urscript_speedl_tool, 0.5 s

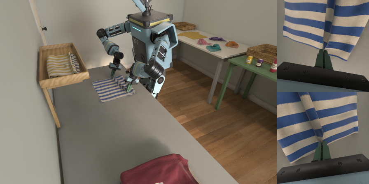R -256 769 1430, -35 92 -18, -82 -40 -41, 2. L -88 767 1162, -36 92 -17, 83 39 40, 2. Base. Camera 1611, 0 56 83, 100 0 0

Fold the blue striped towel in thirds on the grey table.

speedl(in_tool([0.000, 0.046, 0.003, -0.17, 0.01, 0.00]), a=5) # right
rq_move(255) # right
speedl(in_tool([0.001, -0.051, 0.001, 0.18, 0.00, 0.00]), a=5) # left
rq_move(252) # left
set_base([0.000, 0.000, 0.000])
